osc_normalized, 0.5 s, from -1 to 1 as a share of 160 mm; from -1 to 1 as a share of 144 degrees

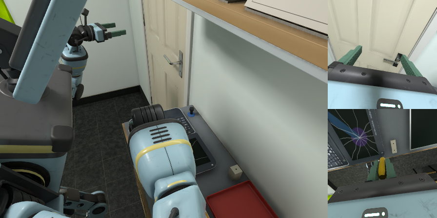R 363 -150 137, 0 2 -100, -3 -100 -2, 19. L 409 506 355, 97 24 -7, 24 -97 -3, 110. Base. Camera 290 -484 663, 24 72 -65, 94 -35 -3

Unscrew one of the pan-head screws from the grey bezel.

[-0.004, -0.001, -0.027, 0.000, 0.000, 0.000, 0.99, 0.000, 0.000, 0.000, 0.000, 0.000, 0.000, -1.00, 0.000, 0.000, 0.000]
